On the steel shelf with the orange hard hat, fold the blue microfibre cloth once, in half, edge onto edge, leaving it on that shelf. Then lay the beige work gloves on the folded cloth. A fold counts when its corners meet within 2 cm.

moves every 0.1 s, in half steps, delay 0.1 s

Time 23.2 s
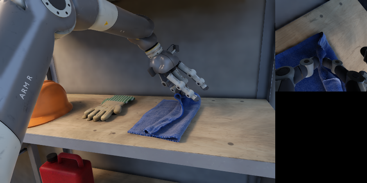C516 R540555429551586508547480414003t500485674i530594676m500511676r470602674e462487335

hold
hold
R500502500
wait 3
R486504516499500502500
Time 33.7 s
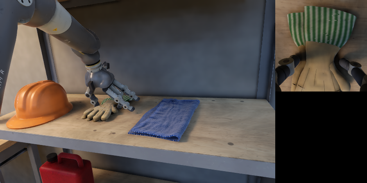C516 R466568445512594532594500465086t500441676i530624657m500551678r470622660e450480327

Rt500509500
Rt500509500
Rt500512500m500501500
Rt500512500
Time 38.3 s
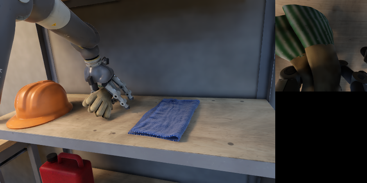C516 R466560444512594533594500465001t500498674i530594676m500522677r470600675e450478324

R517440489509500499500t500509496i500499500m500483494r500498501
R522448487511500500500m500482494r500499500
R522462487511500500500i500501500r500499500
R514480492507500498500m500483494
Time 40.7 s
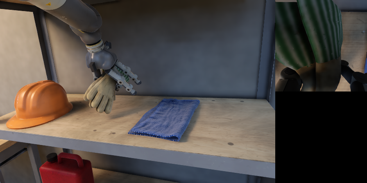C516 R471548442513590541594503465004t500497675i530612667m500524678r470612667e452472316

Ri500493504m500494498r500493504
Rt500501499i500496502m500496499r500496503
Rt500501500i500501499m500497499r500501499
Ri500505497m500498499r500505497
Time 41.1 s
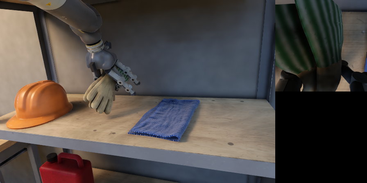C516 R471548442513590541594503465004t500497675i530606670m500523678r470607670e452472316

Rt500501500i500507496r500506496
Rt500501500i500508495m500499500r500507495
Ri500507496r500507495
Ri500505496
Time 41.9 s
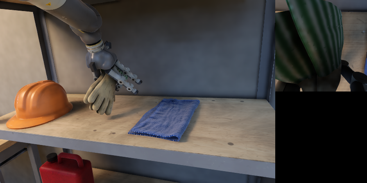C516 R471548442513590541594503465006t500496675i530616665m500525679r470619662e452472316

Rt500501500m500497499
Rt500502499i500503497m500495498r500499501
Rt500503499i500500499r500496503
Ri500499501r500494505
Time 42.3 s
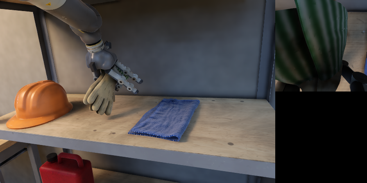C516 R471548442513590541594503465005t500496675i530617663m500524678r470619662e452472316

Rm500495499
Rt500503499i500501499r500494504
Ri500499500
Rt500502500m500496499
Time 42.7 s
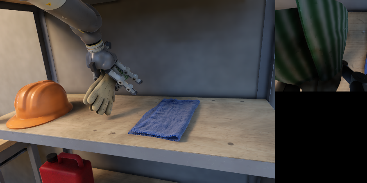C516 R471548442513590541594503465003t500497675i530617664m500523678r470612667e452472316

R508498496t500501500i500498502m500498499
R526498486503500499500i500497502r500502499
R545496476505502498500t500500499i500499500m500499500r500504497
R560494469507504498500i500502498r500505496
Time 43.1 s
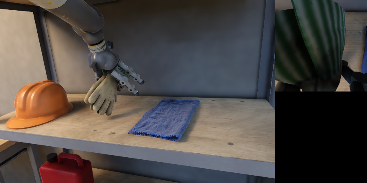C516 R477548439514589543593502464004t500496676i530613666m500524678r470612667e453470313

R570494466507504498500i500505496r500505496
R580496461508506496500t500501500i500505496m500498499r500505496
R589496456508506496500m500497499
R592496453508506496500t500502500i500501500m500496499r500501500
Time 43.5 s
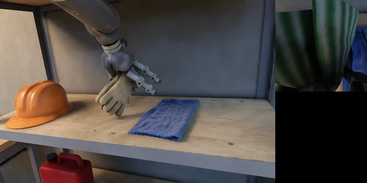C516 R494547431518586548592503461006t500495676i530618662m500524678r470617662e457466304

R594496453508506496500i500498502r500498502
R594496453506506496500m500497499
R593500455503506497500t500501499i500499501m500498499r500498501
R590508456498506499500m500499499r500501499
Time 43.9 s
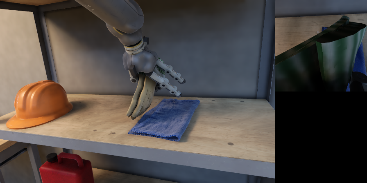C516 R515546420522583551590502457004t500496676i530616664m500523678r470616664e461464298

R581522464491506501500i500502498r500502498
R561544473482504504500i500503497r500503498
R540556485478504507500t500501500m500498500
R523556496479502510500t500503499i500499500m500495499r500500501
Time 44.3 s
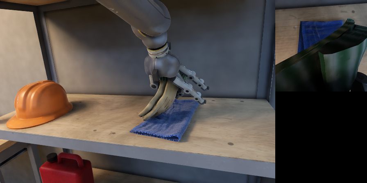C516 R528553414521588543589501454005t500496675i530619662m500523678r470618662e465466301

R511548498482500508500i500494505r500494504
R504538499485500505500i500493505
R500524500490500503500t500501499i500494504m500498499r500497502
R500510500t500501500i500497502r500499501
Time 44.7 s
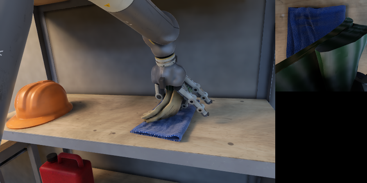C516 R531563414516594531589500454002t500497675i530614665m500522678r470613666e469470310

Ri500501499m500499499r500501499
Rt500500501i500504498m500499500r500502499
Ri500505497r500503497
Ri500504497r500504497
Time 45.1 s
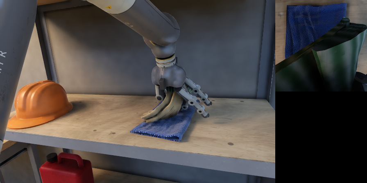C516 R531564413516594531589500454003t500496676i530615665m500523678r470615665e470471312

Ri500503497m500499500r500503497
R498500499r500504497
Ri500503498
Ri500503498r500503498
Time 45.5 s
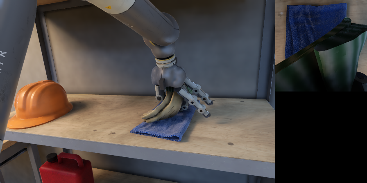C516 R531564413516594531589500454004t500496676i530619661m500523678r470619661e470471312

Rm500499500
hold
Rt500500499
R500500500499500502500t500499500m500500499
Rt500484504i500501499m500511502r500501499
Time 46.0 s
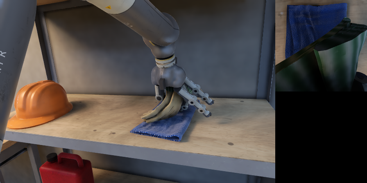C516 R530564413516594531589500454004t500496676i530621660m500524678r470621660e470471312

R500500500t500456507i500503498m500535503r500502498
Rt500435503i500503497m500552500r500503497
Rt500436498i500503498m500547497
Rt500451493i500502498m500534494
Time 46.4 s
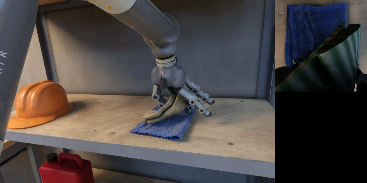C516 R530564413515594530589501454085t500454683i530622659m500561682r470623658e470471312

Rt500471493m500516496
Rt500486496i500501499m500508498
hold
Rm500501500
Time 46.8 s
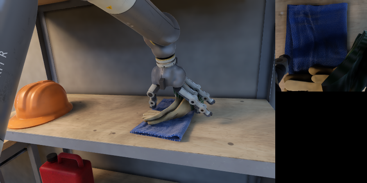C516 R530564413515594530589501454145t500417676i530625657m500586677r470624657e470471312

Rt500500499m500499501
Rm500498501
Rm500497501
Rm500496501
Rm500496501
Rt500500501m500496501
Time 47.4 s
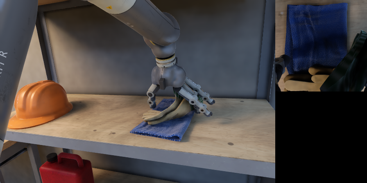C516 R531564413515594530589501454141t500418675i530625657m500582678r470624657e470471312

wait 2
Rm500498500
hold
R500498500
R498486499503500499500
R499472497503500497500
R493454489506500496500
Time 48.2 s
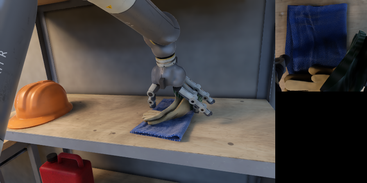C516 R530563414515594531589501454139t500417676i530625657m500579678r470624657e470471311

R489440479510500495500m500501500
R481432459514500492500
R471432440518502492500
R460442428521500490500
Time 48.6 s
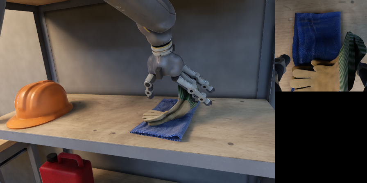C516 R528551409520590538589500454140t500417676i530625657m500580678r470624657e465465300

R457456418519500490500
R457472418516500491500
R461482426515500493500
R468488442513500494500
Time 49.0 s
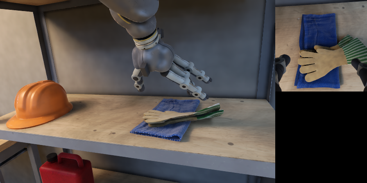C516 R518540390527581553589501454140t500418676i530625657m500581678r470624657e456459265

R478494456508500495500
R489498477
R496500494
hold
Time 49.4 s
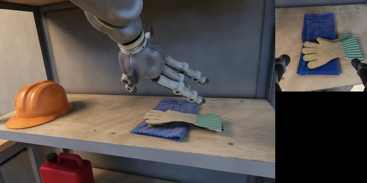C516 R514538382530576557589500454140t500418676i530625657m500581678r470624657e454459256

hold
hold
Rt500498500i500496503m500501500r500497503
Rt500495500i500486511m500504501r500486511
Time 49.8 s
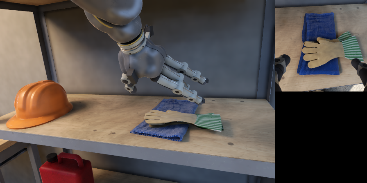C516 R514538382529577557589500454140t500418676i530625657m500581678r470624657e454459256

Rt500492500i500475517m500508501r500475518
Rt500492500i500471517m500507500r500470518
Ri500477512m500505500r500477512
Rt500497500
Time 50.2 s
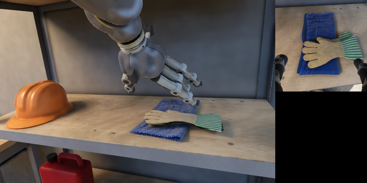C516 R514538382529577557589500454152t500410676i530603672m500588679r470604672e454459256

hold
hold
R506504502492486493500t500504500i500496501m500497500r500496501
R511508506483470483500t500512500i500488500m500488500r500488500
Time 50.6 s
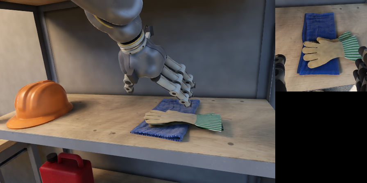C516 R514538382529577556589499455152t500407676i530591678m500590678r470591678e454459257

R517512512474458478500t500504501i500499501m500499500r500498501
R521514512467448473500t500504501i500499500m500499500r500498500
R524516515467442475500t500501499i500497499m500497499r500497499
R524516515468442478500t500502498i500497499m500496499r500496499
